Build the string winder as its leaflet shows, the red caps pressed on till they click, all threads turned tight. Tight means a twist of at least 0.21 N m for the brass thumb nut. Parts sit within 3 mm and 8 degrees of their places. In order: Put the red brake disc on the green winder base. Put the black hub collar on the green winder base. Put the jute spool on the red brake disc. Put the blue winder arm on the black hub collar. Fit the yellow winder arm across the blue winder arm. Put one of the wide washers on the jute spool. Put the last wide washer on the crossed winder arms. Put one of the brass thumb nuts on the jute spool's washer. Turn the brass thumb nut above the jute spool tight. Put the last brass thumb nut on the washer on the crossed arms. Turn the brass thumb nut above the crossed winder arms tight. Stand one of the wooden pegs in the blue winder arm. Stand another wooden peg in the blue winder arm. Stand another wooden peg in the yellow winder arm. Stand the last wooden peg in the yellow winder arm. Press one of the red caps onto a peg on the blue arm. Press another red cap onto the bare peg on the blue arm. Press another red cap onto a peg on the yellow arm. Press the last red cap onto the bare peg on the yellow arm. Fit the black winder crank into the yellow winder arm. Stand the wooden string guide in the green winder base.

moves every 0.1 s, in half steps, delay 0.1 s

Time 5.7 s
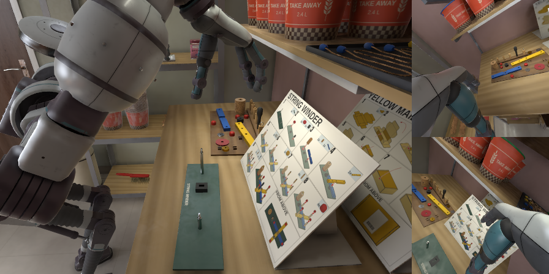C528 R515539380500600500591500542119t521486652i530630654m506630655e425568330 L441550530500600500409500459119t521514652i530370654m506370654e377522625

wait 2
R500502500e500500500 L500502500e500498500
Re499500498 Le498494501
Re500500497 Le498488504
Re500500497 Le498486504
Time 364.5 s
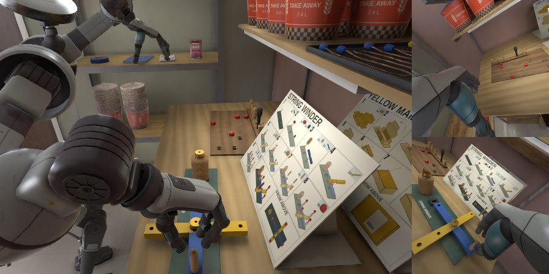C528 R497592326500600501591500541025t521535653i534580655m509581655e376592322 L441550530500600500409500459119t521514652i530370654m506370654e375504627

R517474591e514482495
R517476608e520484497
R520482618e526484498
R522486624502498499500e530478497
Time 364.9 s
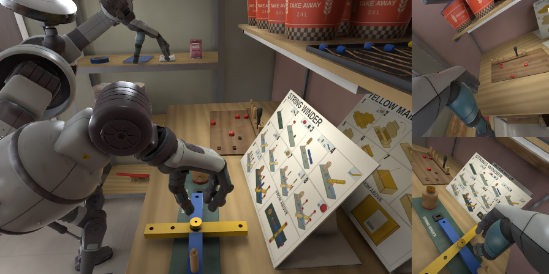C528 R501588348500600500591500541025t521535653i534580655m509581655e380588321 L441550530500600500409500459119t521514652i530370654m506370654e375504627

R522490624
R522494624
R524496623503498500500
R527496623503496500500
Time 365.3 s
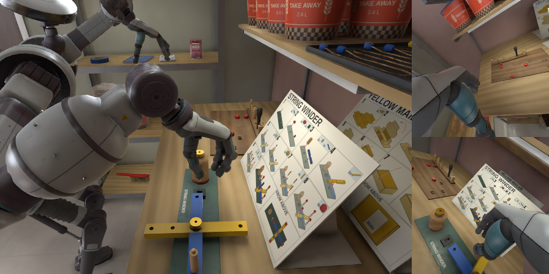C528 R505586374500600500591500542025t521535653i534580655m509581655e389582321 L441550530500600500409500459119t521514652i530370654m506370654e375504627

R529498624
R531500622502498499500e564440504
R533502621502496499500e570432509
R534504623e573428512
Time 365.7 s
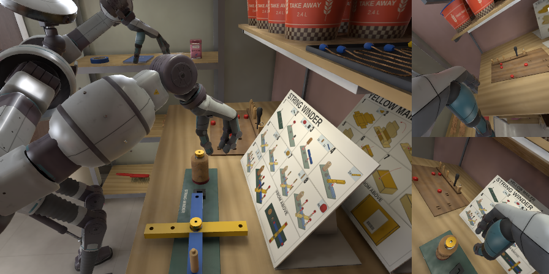C528 R512586400499600500590501544025t521535653i534580655m509581655e403569322 L441550530500600500409500459119t521514652i530370654m506370654e375504627

R535504622502496499500
R537506620
R540504621502496499500
R540506621502496499500
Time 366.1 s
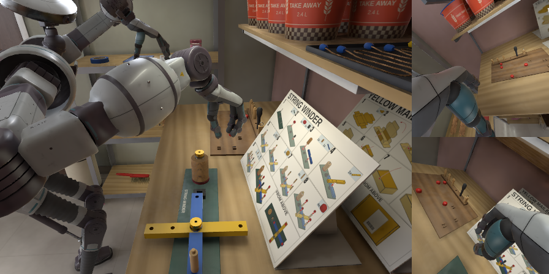C528 R519587426499600500589501546025t521535653i534580655m509581655e422553328 L441550530500600500409500459119t521514652i530370654m506370654e375504627

R541506620502496499500
R543506618502496499500
R543506618500496497500
R543508618500496497500e585434581
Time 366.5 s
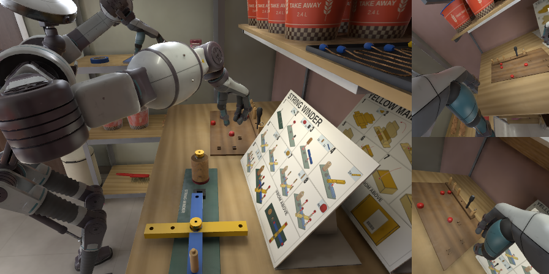C528 R527589452499600500587501548025t521535653i534580655m509581655e441535342 L441550530500600500409500459119t521514652i530370654m506370654e375504627

R543506618502496499500e584444589
R546506619502496499500e580450595
R546506619e575458598
R546510619500496497500
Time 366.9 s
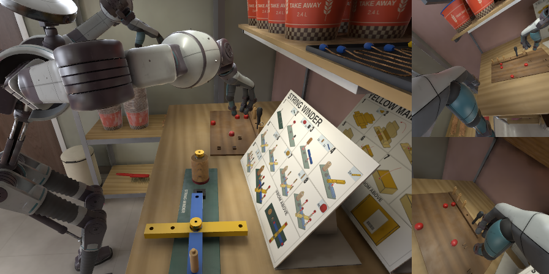C528 R536591477499600500586501551025t521535653i534580655m509581655e458524362 L441550530500600500409500459119t521514652i530370654m506370654e375504627

R549510616502494499500
R552512614
R554516610503496498500e556496606
R551520597502496496500
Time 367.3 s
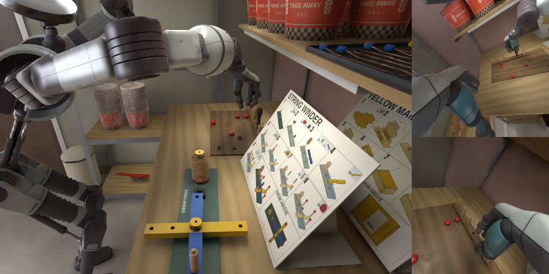C528 R546594502499600500584501554025t521535653i534580655m509581655e471520385 L441550530500600500409500459119t521514652i530370654m506370654e375504627

R549522581500496497500
R542520561500496497500
R536518543
R528514526502498499500
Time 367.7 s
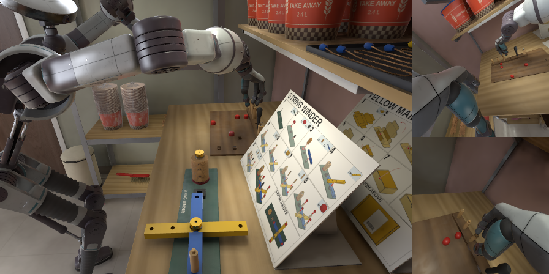C528 R554599516499600500583501556025t521535653i534580655m509581655e477521401 L441550530500600500409500459119t521514652i530370654m506370654e375504627

R519510515
R511506504
hold
hold
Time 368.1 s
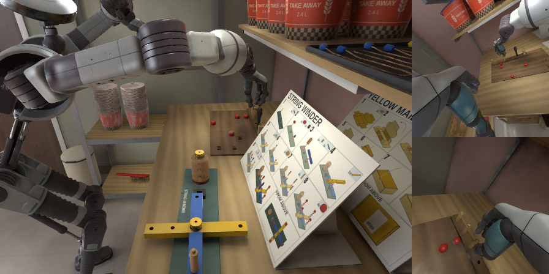C528 R557600518499600500582500557025t521535653i534580655m509581655e479522404 L441550530500600500409500459119t521514652i530370654m506370654e375504627

hold
hold
hold
R500510500
R500522500
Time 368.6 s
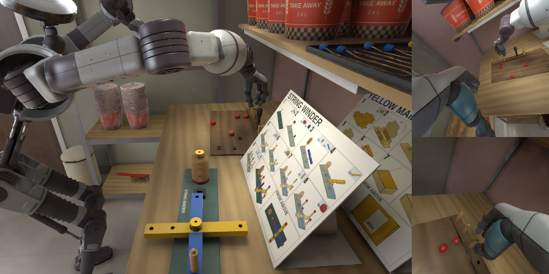C528 R557601518500600500582500557025t521535653i534580655m509581655e479522404 L441550530500600500409500459119t521514652i530370654m506370654e375504627

R500534500
R500536500
R500530500
R500518500e502516496
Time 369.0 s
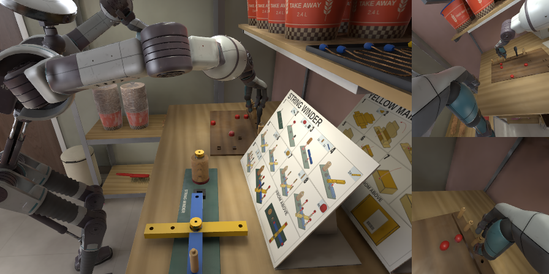C528 R557608518499600500583500556025t521535653i534580655m509581655e479525404 L441550530500600500409500459119t521514652i530370654m506370654e375504627

R500508500e503510500
hold
hold
hold
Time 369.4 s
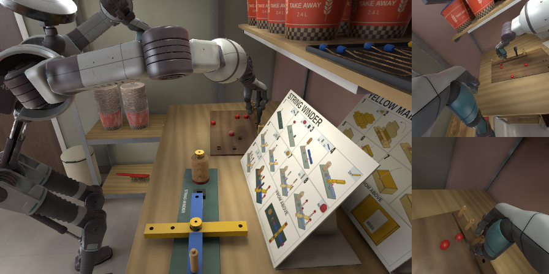C528 R557609518500600500583500557025t521535653i534580655m509581655e480526404 L441550530500600500409500459119t521514652i530370654m506370654e375504627

Rt500503500i500498500m500497500
Rt500506500i500495500m500494500
hold
Rt500505500i500495500m500494499
Rt500505500i500495500m500494499
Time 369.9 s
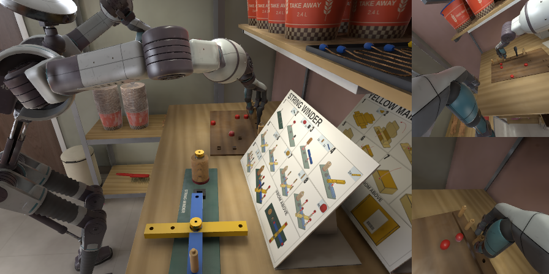C528 R557609518500600500582500557014t521541653i534575655m509575655e480526404 L441550530500600500409500459119t521514652i530370654m506370654e375504627

Rt500505500i500495500m500494500
Rt500505500i500494500m500495500
Rt500501500i499499500m499500500
Rt500505498i499498499m500499499
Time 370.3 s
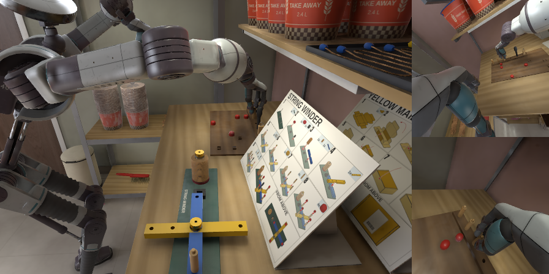C528 R557609518500600500582500557007t521543654i534571655m509570655e480526404 L441550530500600500409500459119t521514652i530370654m506370654e375504627

Rt501510496i499496498m500497498
Rt501511497i499495498m500496498
Rt501507498i499496498
hold
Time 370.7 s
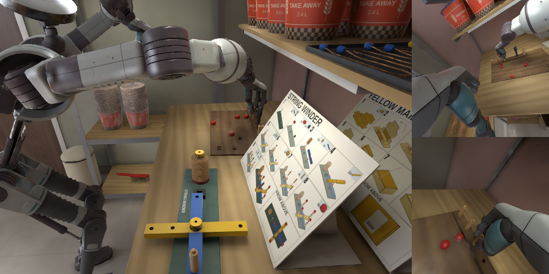C528 R557609518500600500582500557005t521545653i534572655m509570654e480526404 L441550530500600500409500459119t521514652i530370654m506370654e375504627

hold
R500490500
R500480500
R495472494
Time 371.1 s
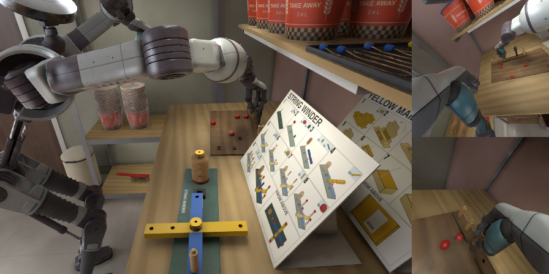C528 R557607518500600501583500556005t521545653i534572654m509570654e479525404 L441550530500600500409500459119t521514652i530370654m506370654e375504627

R488470484500498500500
R478468464500496500500
R465470444500492500500
R453472423500488500500
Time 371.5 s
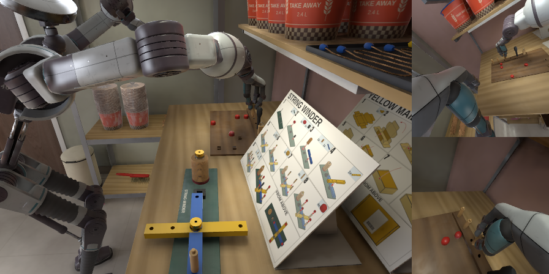C528 R552600511500600500581500559005t521545653i534572654m509570654e476522395 L441550530500600500409500459119t521514652i530370654m506370654e375504628

R444474407500484500500t501508497i499495498e454508391
R441478397501480502500t501510497i499494499m500496498e448520386
R443484393500480503500e442526388
R446486390500480503500i499494498e436532390
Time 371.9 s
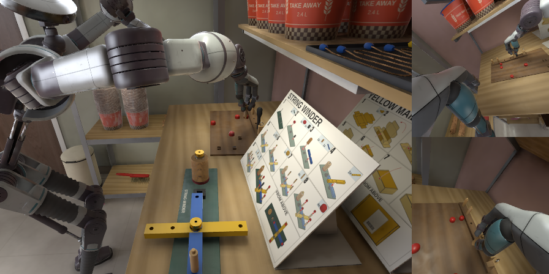C528 R540596490501600501572499569005t522546653i534572655m509570654e465525371 L441550530500600500409500459119t521514652i530370654m506370654e375505628

R449488388500480503500e431538394
R452492385500480503500
R457494384498480501500
R461494381498482501500
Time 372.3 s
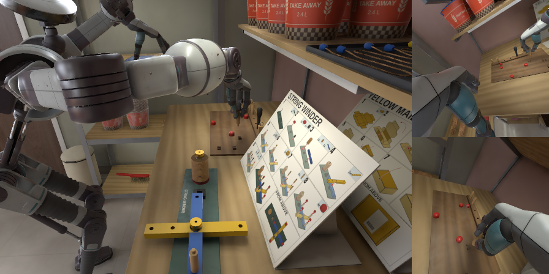C528 R530593466501600501562499579005t522546653i534572654m509570654e450534350 L441550530500600500409500459119t521514652i530370654m506370654e375504628

R465494378500484503500
R465494378500484503500
R465494378500484503500
R465496378500484503500
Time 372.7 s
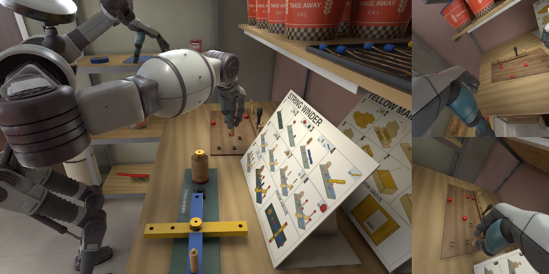C528 R523592440501600501552499585005t522546653i534572654m509570654e432545334 L441550530500600500409500459119t521514652i530370654m506370654e375504628

R465496378498484501500
R461496381497484502500
R457496382497484502500
R453498383500484503500e426550469
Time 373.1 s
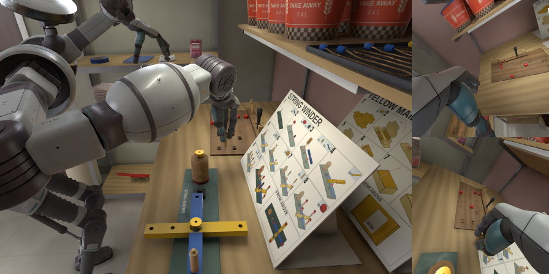C528 R515591415501600501542499591005t522546653i534572654m509570654e416557325 L441550530500600500409500459119t521514652i530370654m506370654e375504628

R451500384500484503500
R448504386497482502500
R449508391498482501500
R453516403500482503500
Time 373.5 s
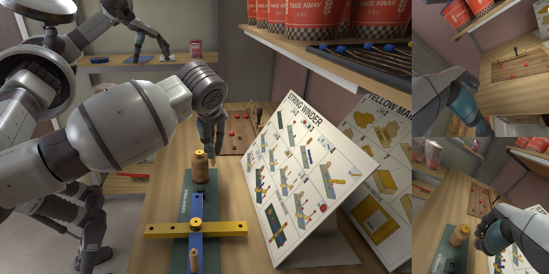C528 R504591391501600501530499595005t522546653i534572654m509570654e401568321 L441550530500600500409500459119t521514652i530370654m506370654e375504628

R458520416498484504500
R469522433497488502500e465516494
R477522450497490502500
R483518468498492501500
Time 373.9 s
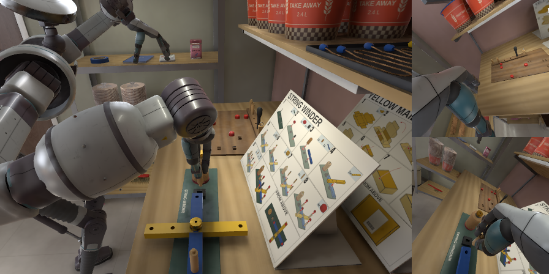C528 R497596377500600501521499598005t522546653i534572654m509570654e393573319 L441550530500600500409500459119t521514652i530370654m506370654e375504627

R490512480
R495508491498498501500
hold
hold
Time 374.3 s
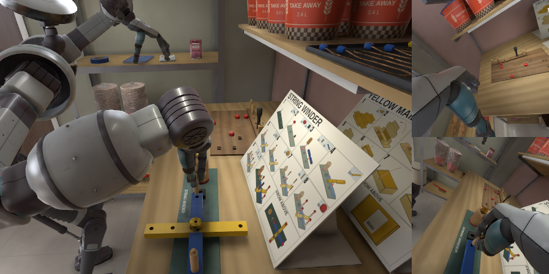C528 R495597374500600500518500598005t522546653i534572654m509570654e391574319 L441550530500600500409500459119t521514652i530370654m506370654e375504627

hold
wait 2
R500504497
R502508499
R502510499
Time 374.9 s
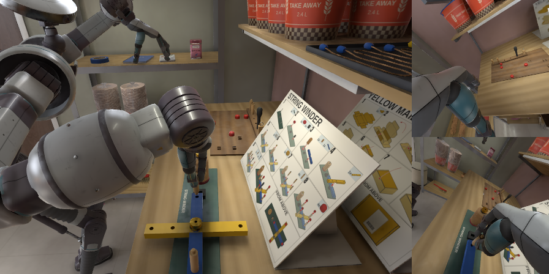C528 R495598374500600500518500598005t522546653i534572654m509570654e391574319 L441550530500600500409500459119t521514652i530370654m506370654e375504627

R500510500
R500512500
R500512500
R500510500
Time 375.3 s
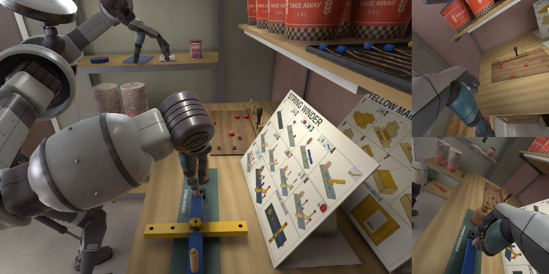C528 R496600374499600500518500598005t522546653i534572654m509570654e391575319 L441550530500600500409500459119t521514652i530370654m506370654e375504627

R500508500
R500508500
R500508500
R500504500
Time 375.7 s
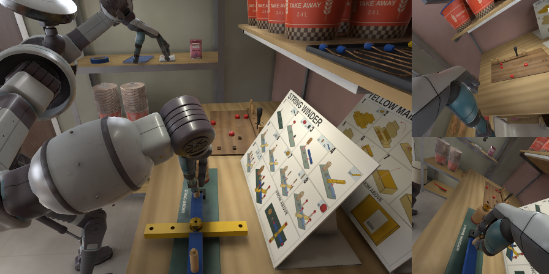C528 R496602374500600500518500598005t522546653i534572654m509570654e391575319 L441550530500600500409500459119t521514652i530370654m506370654e375504627

hold
hold
Rt500505499i499497499m500498499
Rt500501500i500499500m500499500
Rt500499500i500501500m500501500
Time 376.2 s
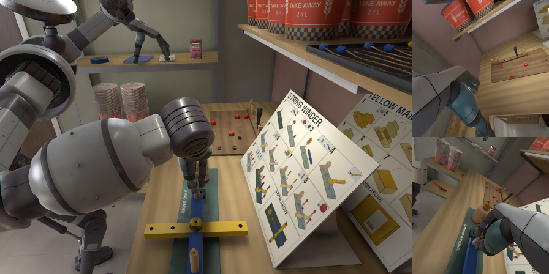C528 R496602374500600500518500598005t521545653i534572654m509570654e391575319 L441550530500600500409500459119t521514652i530370654m506370654e375504627

Ri500501500m500501500
Rt500499500i500501500m500502500
Ri500501500
Rt500495500i500505500m500506500
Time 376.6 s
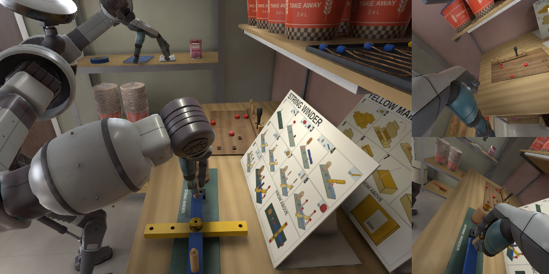C528 R496602374500600500518500598009t521543653i534574655m509572654e391575319 L441550530500600500409500459119t521514652i530370654m506370654e375504627

Rt500492500i500509500m500510500
Rt500493500i500507500m500507500
Ri500503500
hold
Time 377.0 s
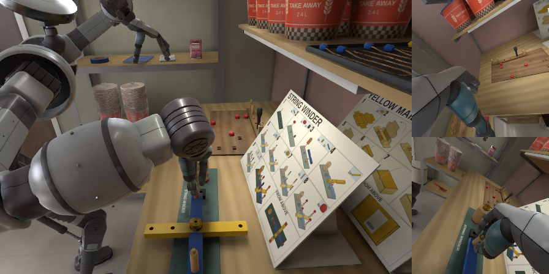C528 R496602374500600500518500598024t521536653i534581655m509580654e391575319 L441550530500600500409500459119t521514652i530370654m506370654e375504627

hold
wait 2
R500494500
R500486500
R500474500
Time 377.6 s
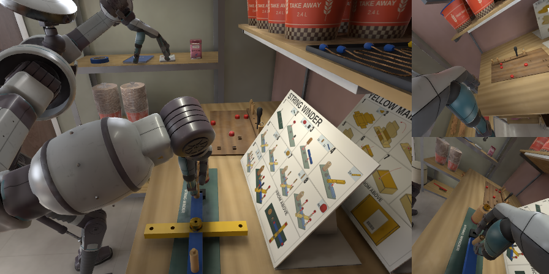C528 R495601374500600500518500598024t521536653i534581655m509580654e391575319 L441550530500600500409500459119t521514652i530370654m506370654e375504627

R500460500
R502456509500502500500
R502464526500506500500
R507472548500512500500
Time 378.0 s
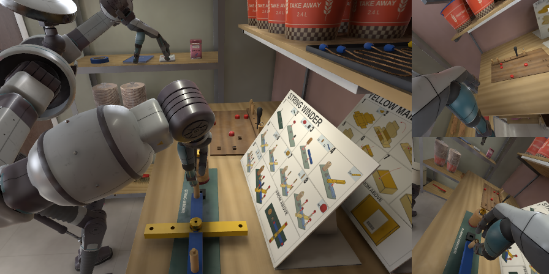C528 R496593376500600500520500598024t521536653i534581655m509580654e393574320 L441550530500600500409500459119t521514652i530370654m506370654e375504627

R510472568500520500500e516482501
R511474587500524500500e521476501
R515476602502524499500e531472504
R521482610502524499500
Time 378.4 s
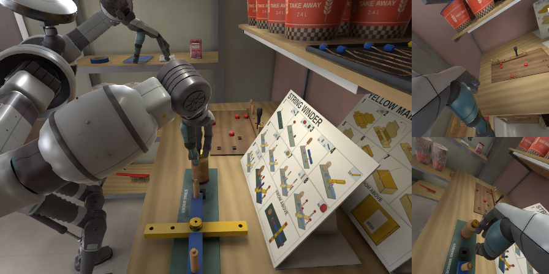C528 R498588394499600500536501593024t521536653i534581655m509580654e398569320 L441550530500600500409500459119t521514652i530370654m506370654e375504627

R524490613502524499500
R526496613502524499500
R528498615502522499500
R529500616502522499500
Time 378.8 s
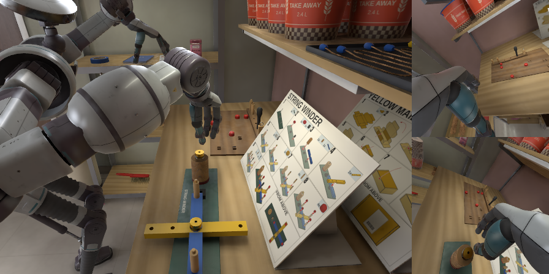C528 R504586418499600499551501586024t521536653i534581655m509580654e410561323 L441550530500600500409500459119t521514652i530370654m506370654e375504627

R532502617502520499500
R533504616503518498500
R536506616503516498500
R538506615502514499500
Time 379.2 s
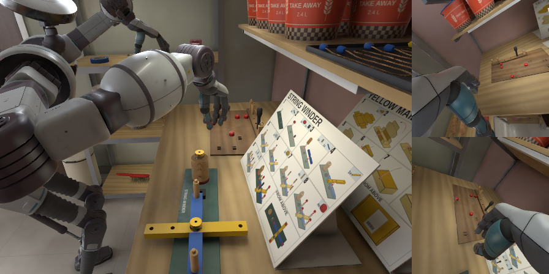C528 R510587442499600500563500578024t521536653i534581655m509580654e427548331 L441550530500600500409500459119t521514652i530370654m506370654e375504627

R540508615502514499500e589438563
R543508616502512499500e590448572
R544510617500510497500
R547508617500510497500
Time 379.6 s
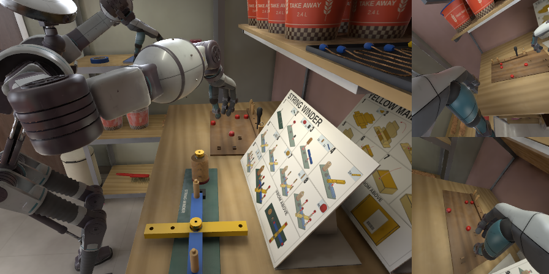C528 R519588467499600500569501572024t521536653i534581655m509580654e446535346 L441550530500600500409500459119t521514652i530370654m506370654e375504627

R548510615502508499500
R552510614502506499500
R555512611500506497500e572470604
R558514612e567478607
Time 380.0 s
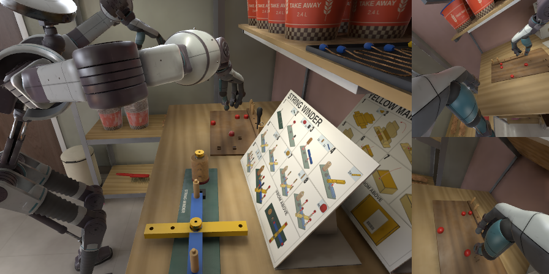C528 R529590491499600500573501569024t521536653i534581655m509580654e463526368 L441550530500600500409500459119t521514652i530370654m506370654e375504627

R561516609e562484611
R564516607e556488613
R568520602e551498612
R568522592e543506606
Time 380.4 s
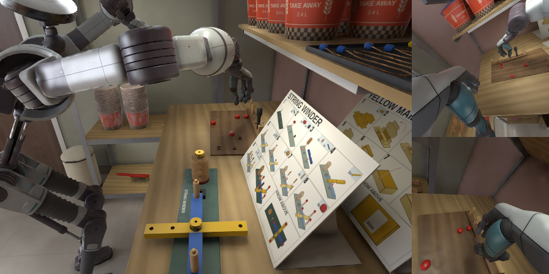C528 R542594514499600500573501568024t521536653i534581655m509580654e475524392 L441550530500600500409500459119t521514652i530370654m506370654e375504627

R564522580500498497500e535516592
R556522563500496497500
R547518545
R536514530502498499500
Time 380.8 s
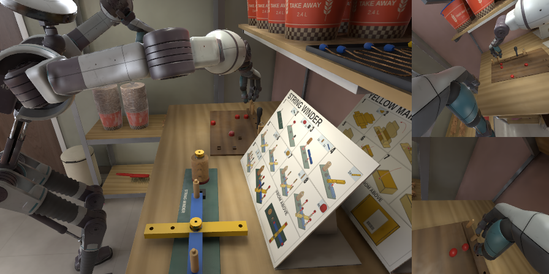C528 R553599529499600500572501570024t521536653i534581655m509580654e481527409 L441550530500600500409500459119t521514652i530370654m506370654e375504627

R525510519
R515506509
R505502504500500497500
hold
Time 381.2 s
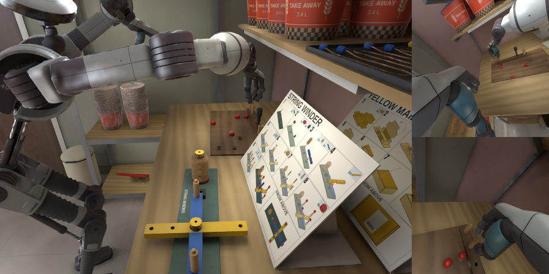C528 R557600532499600500571500570024t521536653i534581655m509580654e482528413 L441550530500600500409500459119t521514652i530370654m506370654e375504627

hold
R502500499
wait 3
R500510500
R500522500
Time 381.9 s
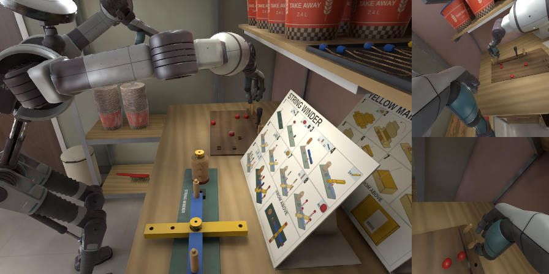C528 R557600532500600501571500570024t521536653i534581655m509580654e482528413 L441550530500600500409500459119t521514652i530370654m506370654e375504627

R500534500
R500538500
R500532500
R500518500
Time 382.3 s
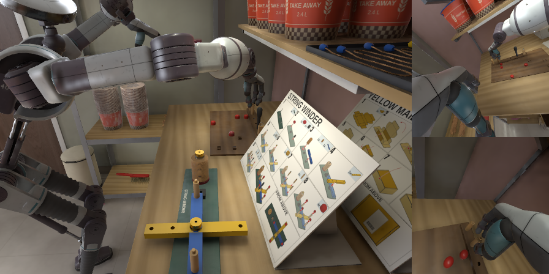C528 R557607531500600500571500570024t521536653i534581655m509580654e483531414 L441550530500600500409500459119t521514652i530370654m506370654e375504627

R500506500
hold
hold
hold
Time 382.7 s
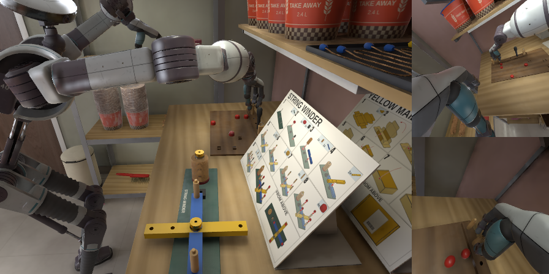C528 R557609532500600501571500570024t521536653i534581655m509580654e483531414 L441550530500600500409500459119t521514652i530370654m506370654e375504627

Rt500504500i500497500m500497500
Rt500506500i500495500m500495500
hold
Rt500505500i500495500m500495500
Rt500504500i500495500m500495500
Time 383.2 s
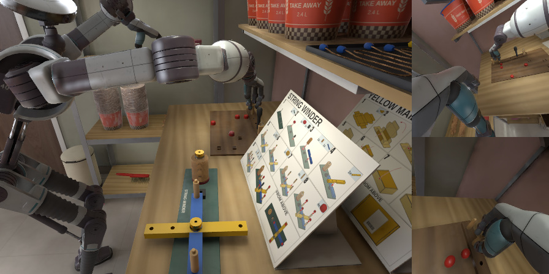C528 R557609532500600501571500570013t521542653i534576655m509575654e483531414 L441550530500600500409500459119t521514652i530370654m506370654e375504627

Rt500504500i500495500m500495500
Rt500504500i500495500m500495500
Rt500499500i499494500m500501500
Rt500504499i499498499m500499499
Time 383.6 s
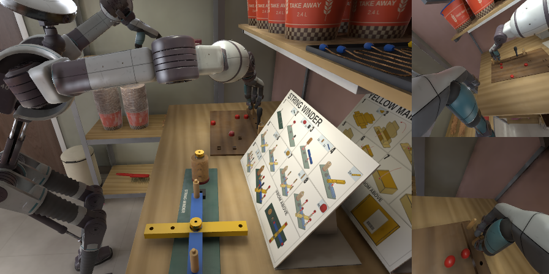C528 R557609532500600501571500570007t521543654i534571655m509571655e483531414 L441550530500600500409500459119t521514652i530370654m506370654e375504627

Rt501508497i499498498m499497498
Rt501510497m499496498
Ri499498499
Ri499496499m500495498
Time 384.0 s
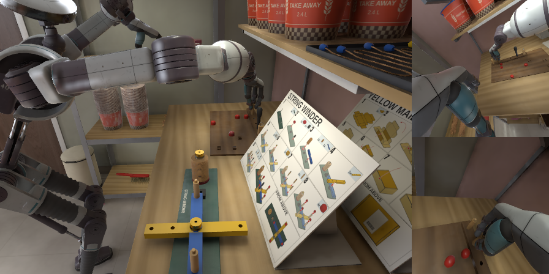C528 R557609532500600501571500570005t522546653i534571654m509572654e483531414 L441550530500600500409500459119t521514652i530370654m506370654e375504627

hold
hold
R500490500
R499480498
